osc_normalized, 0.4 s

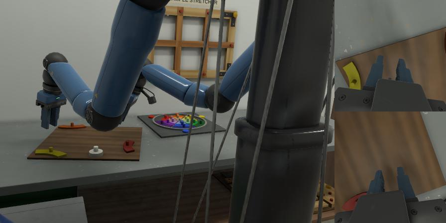R 550 178 80, 20 33 -92, 87 -49 1, 28. L 552 434 78, 15 15 -98, 71 -70 0, 28. Base. Camera -543 402 409, 90 -35 -26, -35 -94 4

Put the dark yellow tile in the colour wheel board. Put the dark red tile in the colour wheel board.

[0.002, 0.000, -0.001, 0.000, 0.000, 0.000, 0.40, 0.000, 0.000, 0.000, 0.000, 0.000, 0.000, 0.40, -0.368, -0.006, 0.003]
